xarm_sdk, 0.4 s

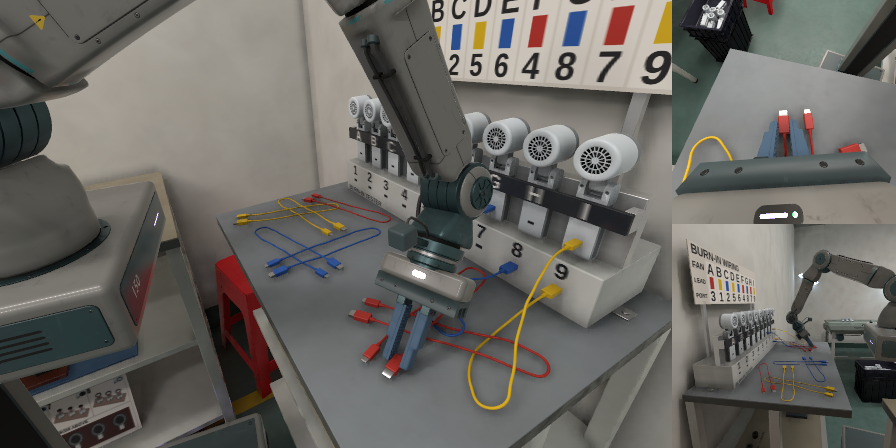R 466 -194 816, -49 -29 -82, -50 87 0, 15. Camera 310 -468 1173, 26 85 -46, 94 -32 -7
arm.set_servo_cartesian([466.4, -193.5, 815.9, -179.8, -34.8, -150.1])
arm.set_gripper_position(116)

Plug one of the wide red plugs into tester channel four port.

arm.set_servo_cartesian([482.7, -184.4, 829.8, -179.8, -34.8, -150.0])
arm.set_gripper_position(2)
